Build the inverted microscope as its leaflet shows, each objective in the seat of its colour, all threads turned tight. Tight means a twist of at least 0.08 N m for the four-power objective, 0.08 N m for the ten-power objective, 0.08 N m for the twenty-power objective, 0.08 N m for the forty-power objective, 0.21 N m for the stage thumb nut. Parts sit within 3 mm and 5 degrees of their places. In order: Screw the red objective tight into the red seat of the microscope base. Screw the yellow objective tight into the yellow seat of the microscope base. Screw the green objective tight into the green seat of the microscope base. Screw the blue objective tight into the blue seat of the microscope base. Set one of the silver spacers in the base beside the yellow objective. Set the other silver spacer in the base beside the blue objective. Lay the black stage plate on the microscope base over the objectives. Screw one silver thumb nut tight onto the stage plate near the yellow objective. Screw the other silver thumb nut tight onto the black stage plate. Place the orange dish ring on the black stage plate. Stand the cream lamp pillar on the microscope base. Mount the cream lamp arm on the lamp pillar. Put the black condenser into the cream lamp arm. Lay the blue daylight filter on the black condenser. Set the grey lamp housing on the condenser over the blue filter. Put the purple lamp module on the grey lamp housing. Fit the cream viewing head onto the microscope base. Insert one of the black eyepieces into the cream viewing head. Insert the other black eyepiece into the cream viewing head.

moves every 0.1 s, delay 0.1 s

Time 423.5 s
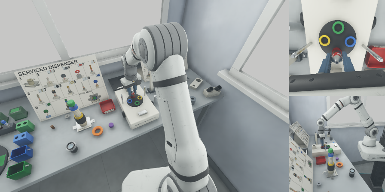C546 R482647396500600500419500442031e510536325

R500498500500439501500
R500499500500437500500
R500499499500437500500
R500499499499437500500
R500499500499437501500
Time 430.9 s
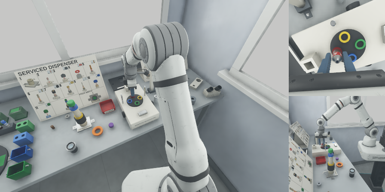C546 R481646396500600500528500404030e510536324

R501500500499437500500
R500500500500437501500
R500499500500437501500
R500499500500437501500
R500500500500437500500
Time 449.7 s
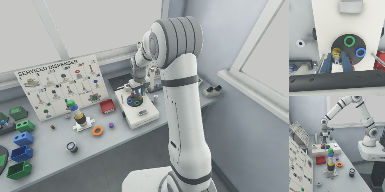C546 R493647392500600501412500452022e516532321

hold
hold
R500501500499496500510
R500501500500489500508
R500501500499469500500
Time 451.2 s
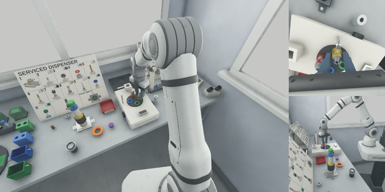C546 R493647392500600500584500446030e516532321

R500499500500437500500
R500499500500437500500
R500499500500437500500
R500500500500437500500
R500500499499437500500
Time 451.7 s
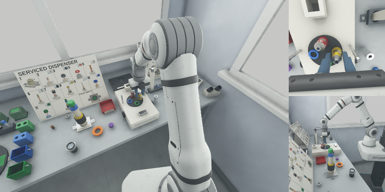C546 R493646392500600500585500552030e516532321

R500500499499437500500
R500500500500437501500
R500500500500437501500
R501500500500437500500
R500499500500437500500
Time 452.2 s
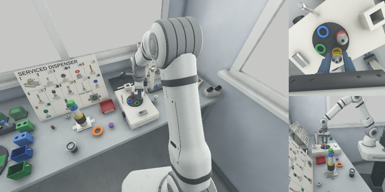C546 R493646392500600500490500600030e516532321

R500500500500437501500
R500500500500437501500
R500500500500437500500
R500499500500437500500
R500499500500441501500
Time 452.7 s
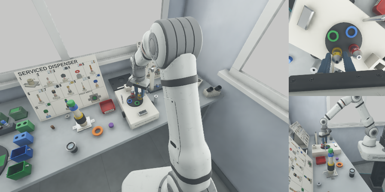C546 R493646392500600500406500534030e516532321

R500500500500462501500
R500500499500485500500
hold
R500500500500500500500
hold
hold
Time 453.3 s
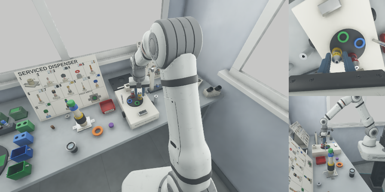C546 R493646392500600500401500490030e516532321

R500499500500504500485
R500499500500511500500
R500500500500531500500
R500500500500550500500
R500500500500561499500
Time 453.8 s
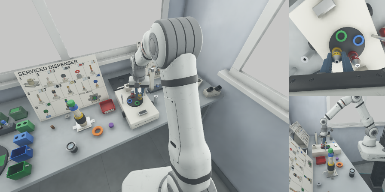C546 R493646392500600500400500510022e516532321

R500500500500563499500
R500500500500563499504
R500500500500563499500
R500500500500563499500
R500500500500563499500
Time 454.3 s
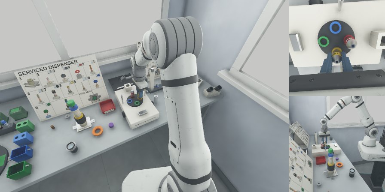C546 R493646392499600500464500593022e516532321

R500500500500563499500
R500500500499563499500
R500500500499563499500
R500500500499563499500
R500500500499563499500
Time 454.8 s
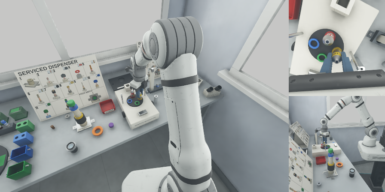C546 R493646392500600501568500573022e516532321

R500500500500563499500
R500500500500563499500
R500500500500563500500
R500500500500563499500
R500500500500563499500
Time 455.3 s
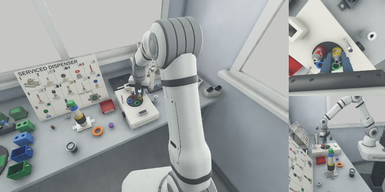C546 R493646392500600500596500471022e516532321

R501500500500563499500
R501500500500563499500
R501500500500563499500
R501500500500563499500
R501500500500563499500
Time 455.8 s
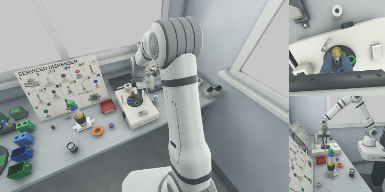C546 R493646392500600500516500401022e516532321

R501500500499563499500
R501501500499563499500
R501501500499559499500
R501500500500539499500
hold
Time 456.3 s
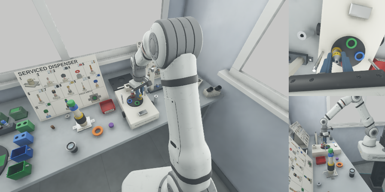C546 R493646392499600500419500441022e516532321

hold
hold
R500500500500496500510
R500500500500489500508
R501500500500469500500
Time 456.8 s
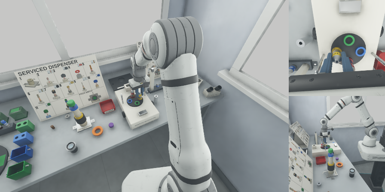C546 R493646392499600501413500450022e516532321

R500500500500450500500
R500500499500439500500
R500500499500437500500
R500500500500437500500
R500499500500437500500
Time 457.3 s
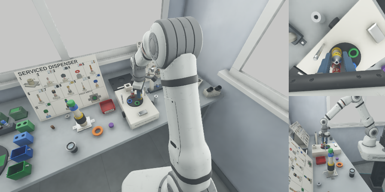C546 R493647392500600500488500401030e516532321

R500499500499437500500
R500500500499437500500
R500500500500437501500
R500500500500437501500
R500499499500437501500
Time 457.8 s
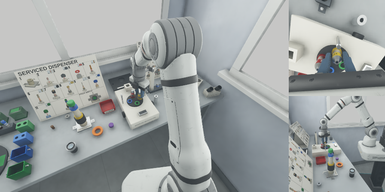C546 R493647392500600500584500446030e516532321

R500500500500437500500
R500500500500437500500
R500500500500437500500
R500499500500437500500
R500499500500437500500
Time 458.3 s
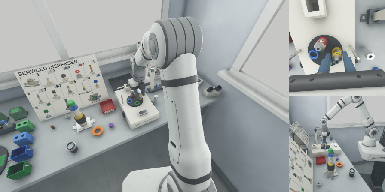C546 R493647392500600500585500552030e516532321

R500500500500437501500
R500500500500437501500
R500500500500437500500
R500499500500437500500
R500500499500437500500
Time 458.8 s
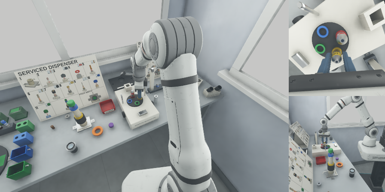C546 R493646392500600500490500599030e516532321

R500500500500437500500
R500500500500437500500
R500500500500437501500
R500500500500437501500
R500499500500441500500
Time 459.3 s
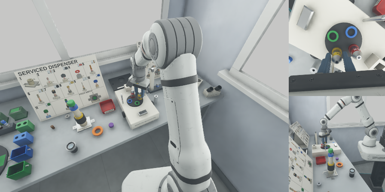C546 R493647392500600500406500534030e516532321

R500499500500462500500
R500500499500485500500
hold
R500500500500500500500
hold
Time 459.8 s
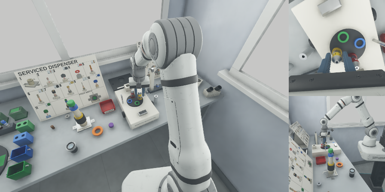C546 R493647392500600500401500490030e516532321

R500500500500501500485
R500499500500504500500
R500499500500511500500
R500500500500530500500
R500500500500550500500
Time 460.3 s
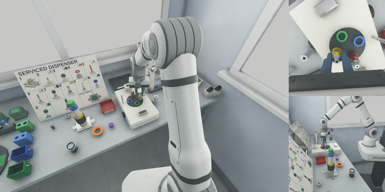C546 R493646392500600500400500501022e516532321

R500500500500561500500
R500500500500563499500
R500500500500563499504
R500500500500563499500
R500500500500563499500
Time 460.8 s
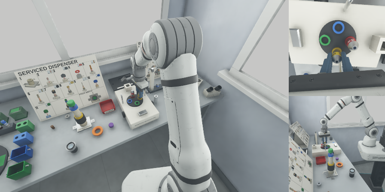C546 R493646392500600500453500588022e516532321

R500500500500563499500
R500500500500563499500
R500500500500563499500
R500500500500563499500
R500500500499563499500
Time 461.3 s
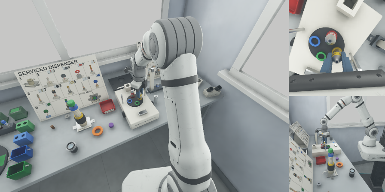C546 R493646392500600501559500581022e516532321

R500501500500563499500
R500501500500563499500
R500501500500563500500
R500501500500563500500
R500501500500563499500
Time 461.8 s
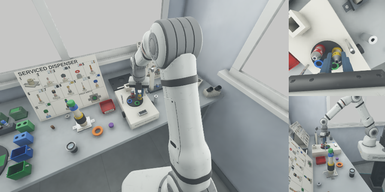C546 R493647392500600500598500482022e516532321

R500501500500563499500
R500501500500563499500
R500501500500563499500
R500501500500563499500
R500501500500563499500
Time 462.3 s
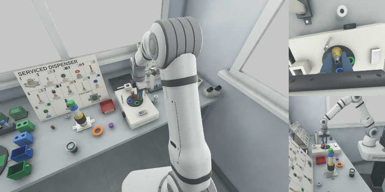C546 R493647392500600500527500404022e516532321

R500501500500563499500
R500501500500563499500
R500501500500564499500
R500501500500559500500
R500501500500538500500
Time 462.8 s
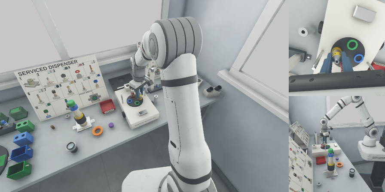C546 R493647392500600500425500434022e515532321

R500501500500516500500
hold
hold
R500501499499495500510
R500501499499488500508
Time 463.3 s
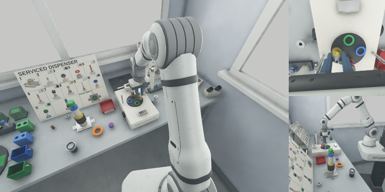C546 R493647392500600500411500454022e516532321

R500501500500470500500
R500500500500452500500
R500499500500442500500
R500499500500440501500
R500499500500439501500
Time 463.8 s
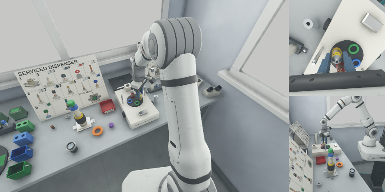C546 R493647392500600500463500407030e515532321

R501499500500439500500
R500500500500440500500
R500500500500440500500
R500500500500440501500
R500499499499440501500
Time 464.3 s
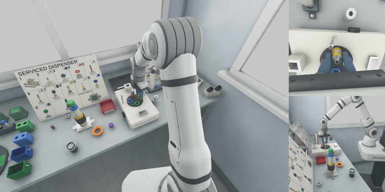C546 R493647392500600500564500423030e515532321

R500500499499440500500
R500500500500439500500
R500500500500439501500
R500499500500444501500
R500500500500464500500
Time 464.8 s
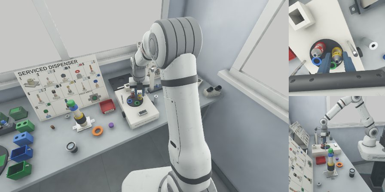C546 R493647392500600500598500520030e516532321

R500500500500485500500
hold
hold
R500499500500504500485
R500500500500512500500
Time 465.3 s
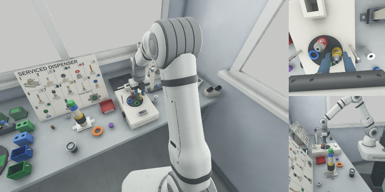C546 R493647392500600500591500541030e516532321

R500500500500530499500
R500500500500548499500
R500500500500558499500
R500500500500560499500
R500500500500560499504
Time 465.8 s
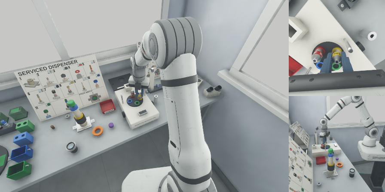C546 R493647392500600500596500471022e516532321

R500500500500560499500
R500500500500560499500
R500500500500561499500
R500500500500561499500
R500500500500560499500
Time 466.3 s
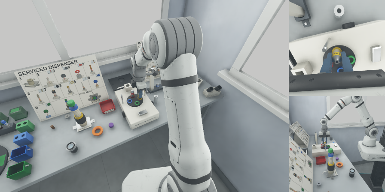C546 R493647392499600500520500402022e516532321

R500500500499560499500
R500500500499560499500
R500500500499561499500
R500500500500557499500
R500500500500538500500
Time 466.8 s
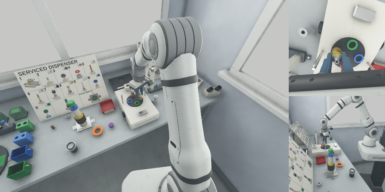C546 R493647392500600500425500434023e516532321

hold
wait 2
R500500499500501500511
R500499499
R500498499
R500495500
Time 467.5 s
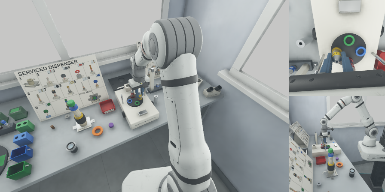C546 R493647392500600500412500452022e516532321

R500485500
R502473501500498500500
R510461504500488500500
R519458508500477500500
R530470514500465500500
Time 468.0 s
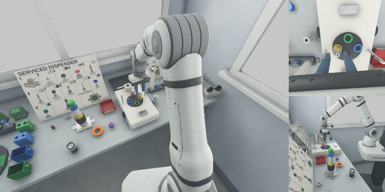C546 R494636393500600501415500447033e518529317

R537486519500456500500
R541499523500451500500
R542504525500451501500
R541507527500451500500
R539508529501451500500
